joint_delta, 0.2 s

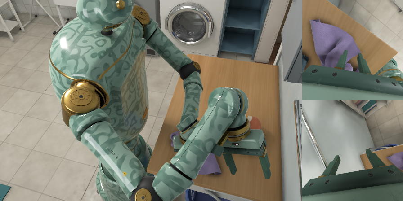R joints 78 38 -53 107 153 164 76, 538 -267 1151, 43 -31 -85, -85 18 -49, 80. L joints 56 -2 -85 86 88 -113 49, 347 -84 848, 0 -1 -100, -95 -30 0, 31. Torso joints 374. Base. Camera 416 -638 1790, -24 64 -73, 96 28 -6

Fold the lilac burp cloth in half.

L484499496479470526473500
